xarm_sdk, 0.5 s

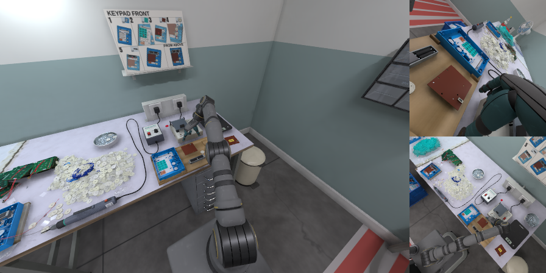R 573 -103 58, 0 0 -100, 7 100 0, 60, tips 13 -10 103, 13 87 104, 5 37 63. Base. Head -29 41. Camera 14 117 581, 66 -37 -66, -49 -87 0
arm.set_servo_cartesian([573.0, -103.4, 58.4, 179.8, -0.1, 175.8])
arm.set_gripper_position(629)
arm.move_thumb(12.5, -10.4, 103.3)
arm.move_index(12.6, 87.2, 104.4)
arm.move_middle(4.9, 36.5, 62.8)
base.move(0.0, 0.0, 0.0)
head.move(-29.0, 41.0)

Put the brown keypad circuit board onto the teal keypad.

arm.set_servo_cartesian([559.3, -86.2, 51.1, 180.1, 0.3, 179.5])
arm.set_gripper_position(627)
arm.move_thumb(12.6, -10.1, 103.4)
arm.move_index(12.8, 88.5, 104.3)
arm.move_middle(4.9, 36.5, 62.7)
base.move(0.1, -0.1, 0.0)
